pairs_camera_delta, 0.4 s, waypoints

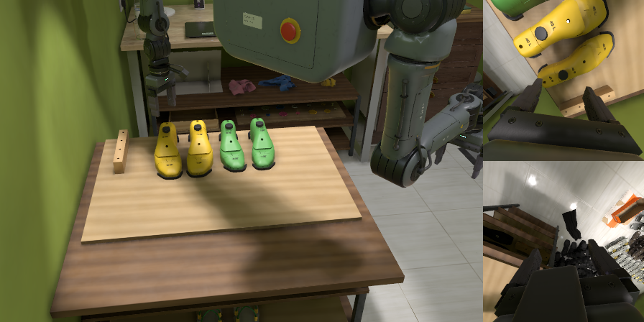R 607 14 1293, 1 83 55, 73 37 -57, 94. L -264 -182 1556, 1 84 55, -50 48 -72, 80. Base. Camera 892, -1 -83 -55

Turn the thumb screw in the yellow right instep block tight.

done
